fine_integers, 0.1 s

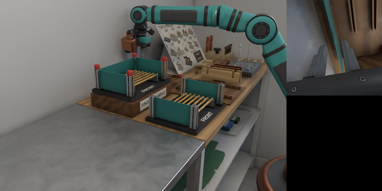R 882 353 112, 9 2 -100, -97 -21 -9, 28. Base. Camera -117 1295 439, 67 -65 -36, -70 -71 -1
88177,35325,11240,-23865,19305,-889,2784,0,0,0

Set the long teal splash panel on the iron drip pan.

88179,35400,10672,-23863,19309,-891,2784,2,-1,1
